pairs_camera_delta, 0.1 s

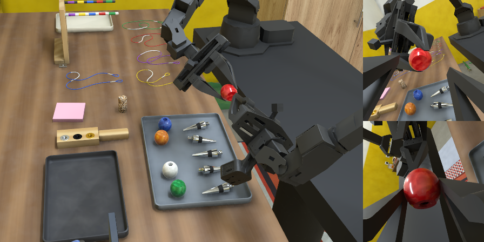R 101 -65 969, 62 71 -32, -67 70 25, 34. L 127 -33 916, -28 -58 76, 69 43 58, 52. Camera 694, 6 -81 -58

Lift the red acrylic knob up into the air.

R: grip=-4 | L: position x=+0 y=+0 z=+0 rotation rx=+0.0 ry=-0.1 rz=+0.0 grip=-3
